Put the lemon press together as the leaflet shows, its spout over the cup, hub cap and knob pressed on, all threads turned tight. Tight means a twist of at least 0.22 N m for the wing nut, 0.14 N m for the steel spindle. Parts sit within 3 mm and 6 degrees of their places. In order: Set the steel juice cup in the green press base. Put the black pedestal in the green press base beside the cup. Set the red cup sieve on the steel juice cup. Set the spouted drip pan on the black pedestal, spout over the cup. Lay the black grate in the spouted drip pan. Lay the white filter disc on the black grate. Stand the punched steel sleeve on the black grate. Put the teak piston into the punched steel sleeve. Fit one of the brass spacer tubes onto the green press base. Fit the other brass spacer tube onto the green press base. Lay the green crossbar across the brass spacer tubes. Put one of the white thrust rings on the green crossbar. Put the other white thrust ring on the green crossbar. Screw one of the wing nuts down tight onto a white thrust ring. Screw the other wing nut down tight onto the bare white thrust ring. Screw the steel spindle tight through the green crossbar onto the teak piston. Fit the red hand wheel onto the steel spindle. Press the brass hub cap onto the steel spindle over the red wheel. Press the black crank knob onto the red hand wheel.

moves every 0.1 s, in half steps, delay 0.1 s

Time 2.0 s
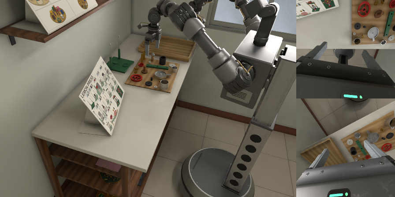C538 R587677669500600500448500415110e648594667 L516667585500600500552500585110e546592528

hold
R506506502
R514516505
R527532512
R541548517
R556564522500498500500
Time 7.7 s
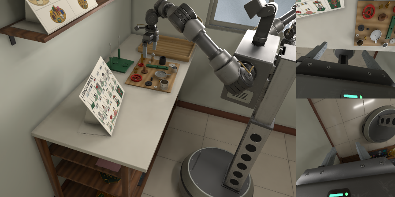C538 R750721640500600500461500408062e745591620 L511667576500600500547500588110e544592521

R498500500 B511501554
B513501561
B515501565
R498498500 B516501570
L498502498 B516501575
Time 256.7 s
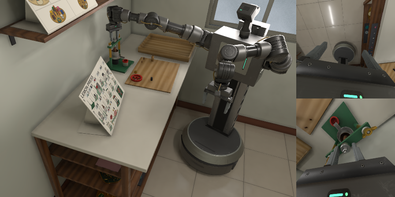C538 R447696678500600500433500425040e515646658 L596693488500600500421500561110e656618512

R500498500500386500500
R502496500500382500500
R502498500498382502500
R500498500498384502500
R500498500500384500500
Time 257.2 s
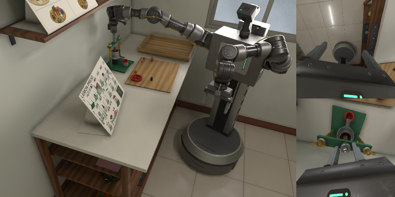C538 R447696679500600499519499402040e518637661 L596693488500600500421500561110e656618512

R500498500500382500500
R500500500500382500500
R500500500500382502500
R502500500500384502500
R502498500498384500500
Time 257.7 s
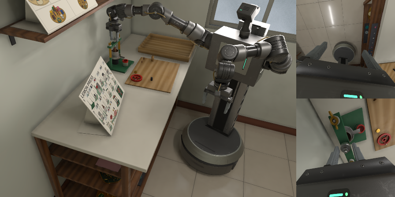C538 R447696678500600500597500476040e522630664 L596693488500600500421500561110e656618512

R502498500500384500500
R500498500500382502500
R500500500498384502500
R500500500498384500500
R500500500500384500500
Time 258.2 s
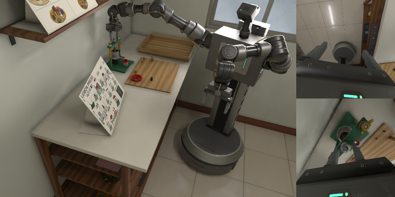C538 R447696678500600500578500563040e523628665 L596693488500600500421500561110e656618512

R500500500500384500500
R500500500500384500500
R502498502498382500500
R502498500498382500500
R500500500498382500500e490536523
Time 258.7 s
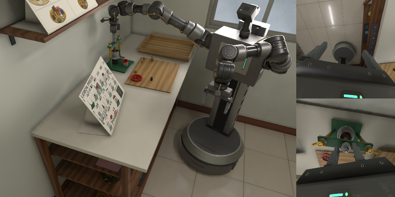C538 R447695678500600500476500597040e521633669 L596693488500600500421500561110e656618512

R500502500500384500500
R500500500500384500500
R502500500498384500500
R502500500498382500500
R502500500498384500500
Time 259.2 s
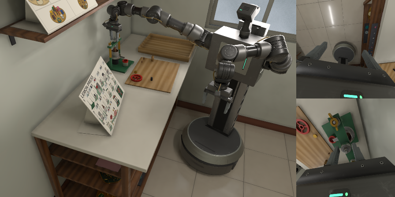C538 R447696678500600500408500539040e519641673 L596693488500600500421500561110e656618512

R500500500500390500500
R500500500500416500500
R502500500500444500460
R502498500498468500500
R502498500500490500500
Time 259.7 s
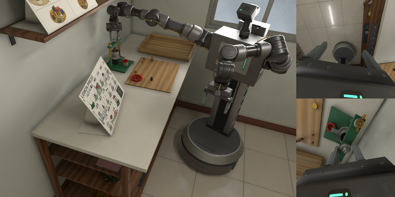C538 R447696679500600500406500466039e518647675 L596693488500600500421500561110e656618512

R500500500500540500500
R502500500500588500500
R502500500500612498500
R502500500500620498500e505474490
R502500500500622498500
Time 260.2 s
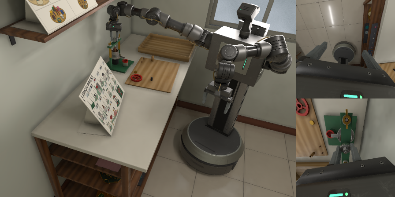C538 R447696678500600500405500531029e519643674 L596693488500600500421500561110e656618512

R502500500500620498500
R504500500500618498500
R504500500500620498500
R504500500500620498500
R504500498500620498500
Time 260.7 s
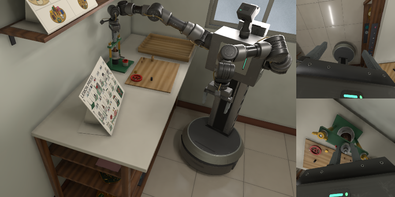C538 R447696679500600500479500598029e521634669 L596693488500600500421500561110e656618512

R504500498500620498500
R504500498500620498500
R504500498500620498500
R504500498500620498500
R504500498500618498500
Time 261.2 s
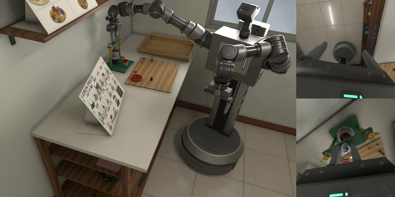C538 R447696679500600500567500575029e523629666 L596693488500600500421500561110e656618512

R504500498500618498500
R504500496500620500500
R504500496500620500500
R502500496498620498500
R502500496498620500500e494512496
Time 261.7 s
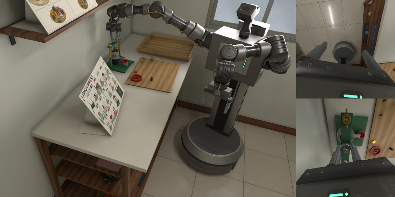C538 R447696679500600500598500480029e522629664 L596693489500600500421500561110e656618512

R502500496500618500500
R502500498500618498500
R502500498500618500500
R502500498500618500500
R500500498500618500500
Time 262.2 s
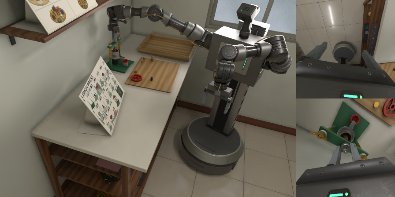C538 R447696679500600500533500406029e520634662 L596693488500600500421500561110e656618512

R500500498500620500500
R500500498500620500500
R500500498500614500500
R500500498500588500500
R502500498500558500511
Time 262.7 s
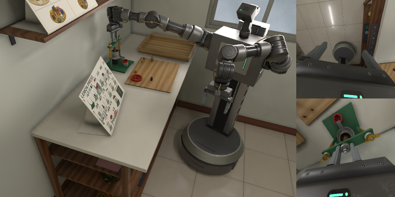C538 R447696679501600500438500422029e516644658 L596693488500600500421500561110e656618512

R502500500500532500500
R502500500500516500500
R502500500500506500500
hold
R500498500500500500500
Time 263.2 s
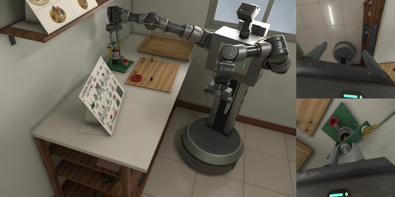C538 R447696678500600500422500437040e515647658 L596693488500600500421500561110e656618512

hold
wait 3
R500500500500454500500
R500500500500408500500
R500498500500382502500
R502498500500382502500
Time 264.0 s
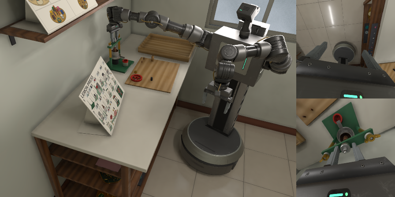C538 R447697678500600500463500407040e517642659 L596693488500600500421500561110e656618512

R502498500500384500500
R500500500500382500500
R500500500500382500500
R500498500500382500500
R500498500500384500500
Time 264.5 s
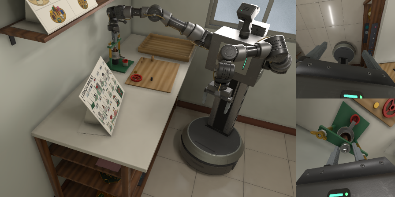C538 R447697678501600500553500415040e520634662 L596693488500600500421500561110e656618512

R500498500498384500500
R500500500498382500500
R500500500498380502500
R500500500500382502500
R500498500500382502500
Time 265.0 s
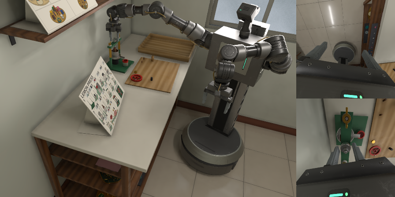C538 R447697679500600500600500502040e522630664 L596693488500600500421500561110e656618512

R500498500500382500500
R500498500498384500500
R500500500498382500500
R500500500498384500500
R502500500500384502500
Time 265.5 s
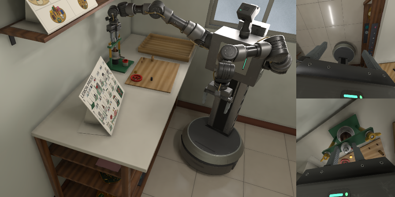C538 R447696678500600500549500587040e522630666 L596693488500600500421500561110e656618512

R502500500500382502500
R500498500500382500500e489534521
R500500502500384500500
R500502502498384500500
R500500500498382500500
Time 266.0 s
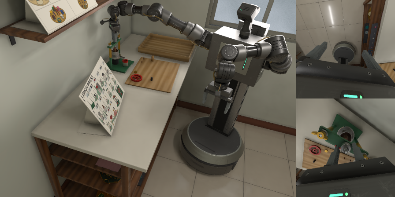C538 R447696679500600500450500586040e521636670 L596693488500600500421500561110e656618512

R502498500498382500500
R502500500500382500500
R500500500500382500500
R500500500500386500500
R500500500500414500500
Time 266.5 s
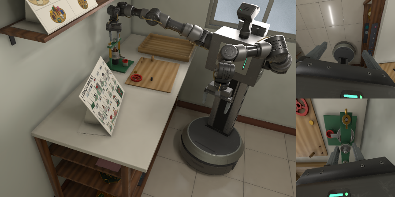C538 R447696679500600500400500500040e518645675 L596693488500600500421500561110e656618512

R502500500500444500460
R502500500500468498500
R500500498500492498500
R500500498500540500500
R500500498500588500500
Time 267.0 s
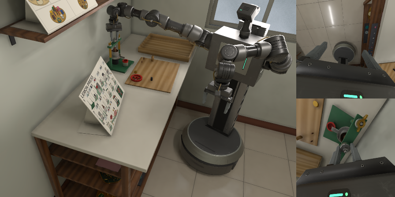C538 R447696679500600500406500467029e518648675 L596693488500600500421500561110e656618512

R500500500500612500500
R500500500500618500500e506476494
R500500500500618500500
R500500498500620500500
R500500498500620500500
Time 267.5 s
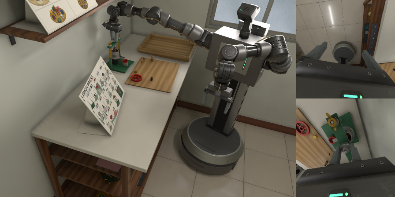C538 R447697679500600500420500559029e519643674 L596693488500600500421500561110e656618512

R500500498500620500500
R500500498500620500500
R500500500500618498500
R500500500500618498500
R500500500500618500500
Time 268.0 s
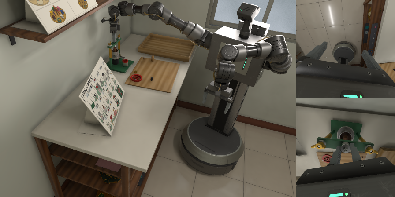C538 R447697679500600500512500599029e521633668 L597693488500600500421500561110e656618512

R500500500500618500500
R500500500500618500500
R500500500500618500500
R500500500500618500500
R500500500500618498500
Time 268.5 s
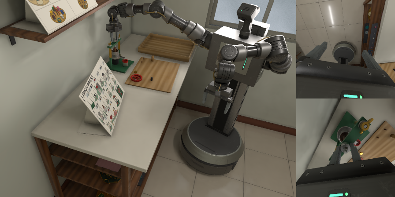C538 R447697679500600500595500531029e523629665 L596693488500600500421500561110e656618512

R500500500500618498500
R500500500500620500500
R500500500500618500500
R500500500500618498500e491518491
R500500500500618498500
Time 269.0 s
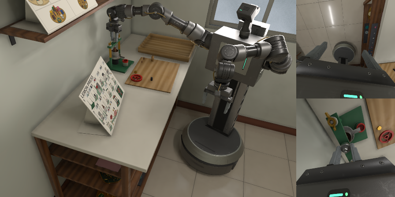C538 R447697679500600500575500434029e521632663 L596693488500600500421500561110e656618512

R500500500500618498500
R500500500500618500500
R500500500500618500500
R502500500500618500500
R502500500500618500500
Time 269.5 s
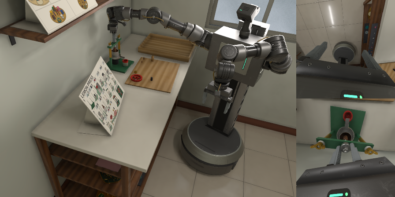C538 R447697679500600500479500402029e517640660 L596693488500600500421500561110e656618512

R502500500500612500500
R502500500500588500500
R502500500500556500511
R500500500500530500500
R500500500500516500500
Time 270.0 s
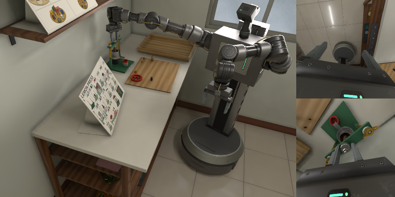C538 R447697679500600500424500435040e515646658 L596693488500600500421500561110e656618512

hold
R500500500500502500500
hold
R502498500
hold
hold
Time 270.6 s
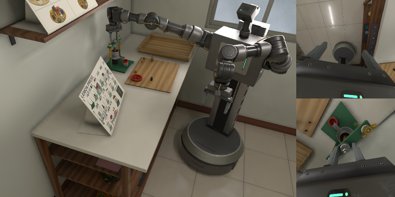C538 R447697679500600500421500438040e515647658 L596693488500600500421500561110e656618512

hold
R500500500500454500500
R500500500500408500500
R502498500500382500500
R502498500500380500500
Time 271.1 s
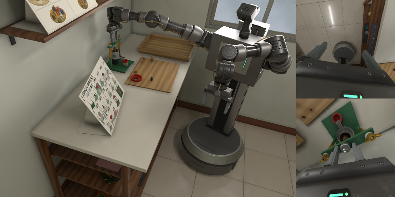C538 R447697679500600500462500408040e517642659 L596693488500600500421500561110e656618512

R502498500500382500500
R500498500500382500500
R500498500500384502500
R500498500498382502500
R502498500498382500500
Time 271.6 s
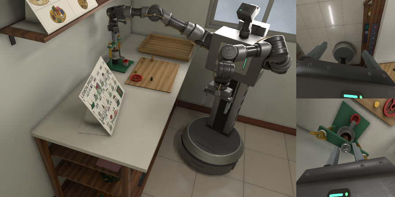C538 R447697679500600500560500420040e520633663 L596693488500600500421500561110e656618512

R500500500500380500500
R500500500500382500500
R500500500500382502500
R502500500500382502500
R502498500500382500500
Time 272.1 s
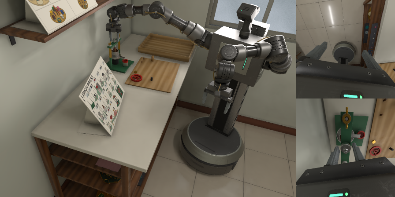C538 R447697679500600500600500502040e522630665 L596693488500600500421500561110e656618512

R500498500500382500500
R500500500498382500500
R500500500498382500500
R500498502498384500500
R502498500500384500500
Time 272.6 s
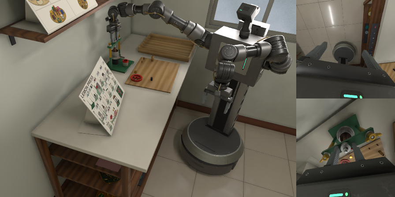C538 R447697679501600500549500587040e522630666 L596693488500600500421500561110e656618512

R502500500500380502500
R500500500498380502500
R500500500498382500500
R500500502500382500500e488546527
R500500500500384500500
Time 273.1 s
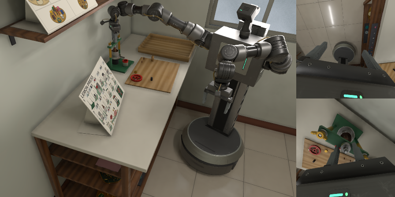C538 R447697679500600500440500580040e520637671 L596693488500600500421500561110e656618512

R502502500500384500500
R502500500498382498500
R502500500498380498500
R502500500498386500500
R502500500500414500500
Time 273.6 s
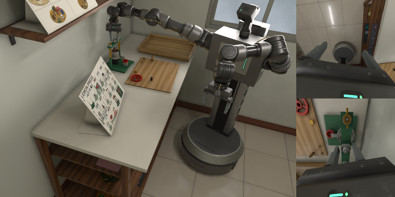C538 R447697679500600500400500490040e518647675 L596693488500600500421500561110e656618512

R500498500500442500460
R500498500500470500500
R500500498500492500500
R502500498500540500500
R502500500500586500500
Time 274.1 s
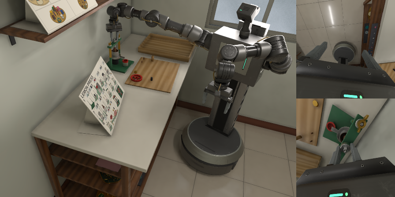C538 R447697679500600500406500466029e518649675 L596693488500600500421500561110e656618512

R502500500500614500500
R502500500500620500500
R502500500500620498500
R502500500500620498500
R502500500500620500500
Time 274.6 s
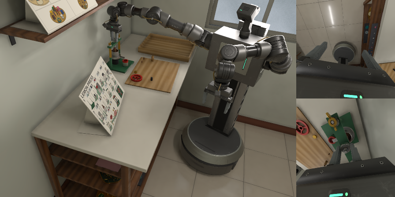C538 R447697679500600500418500558029e519643673 L596693488500600500421500561110e656618512

R502500500500620500500
R502500500500620498500
R502500500500620498500
R502500500500620498500
R502500500500620500500
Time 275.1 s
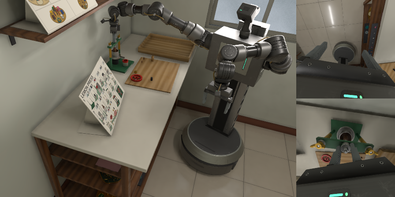C538 R447697679500600500509500600029e521633668 L596693488500600500421500561110e656618512

R502500500500618500500
R502500500500618500500
R502500500500620498500
R502500500500618498500
R502500500500616500500
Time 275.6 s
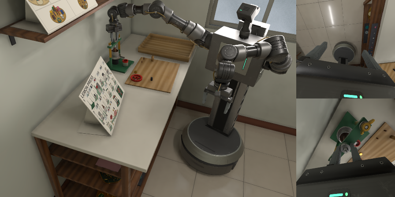C538 R447697679500600500594500534029e523629665 L596693488500600500421500561110e656618512

R502500500500618500500
R502500500500616498500
R502500500500618498500e494510494
R502500500500618500500
R502500500500618500500
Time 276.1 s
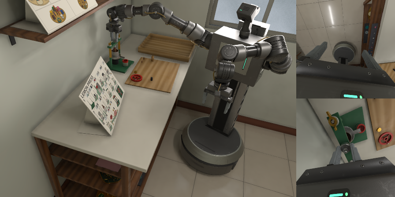C538 R447698679500600500583500444029e522631664 L596693488500600500421500561110e656618512

R502500500500616498500
R502500500500610498500
R502500500500572500500
R502500500500530500500
hold
